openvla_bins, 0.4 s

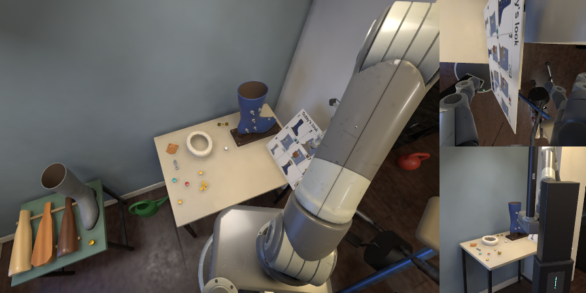R 478 -32 848, 0 53 85, 94 -30 18, 137, tips 0 -82 177, 30 124 158, 0 79 179, -30 124 158. Base. Head 5 59. Camera 1004, 0 -52 -86

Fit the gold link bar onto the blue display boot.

80 128 110 95 146 153 182 128 135 128 128 128 128 128 114 128 128 128 128 128 128 128 128 128
